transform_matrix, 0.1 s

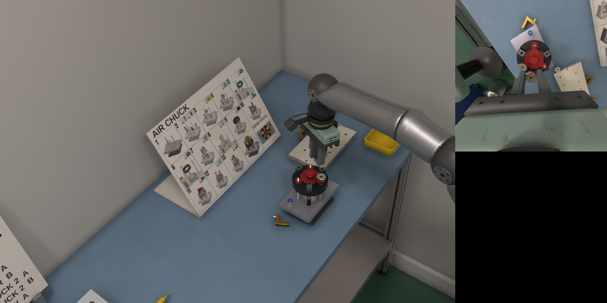R 617 132 201, -1 6 -100, 100 -6 -1, 24. Base. Camera -197 790 1256, 64 -31 -70, -51 -85 -9
matrix: 0.059 0.998 -0.005 0.617 0.996 -0.058 0.061 0.132 0.060 -0.009 -0.998 0.201; gripper: 0.024
base: 0.000 0.000 0.000

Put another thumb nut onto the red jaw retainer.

matrix: -0.206 0.978 -0.022 0.634 0.976 0.207 0.066 0.130 0.069 -0.008 -0.998 0.199; gripper: 0.013
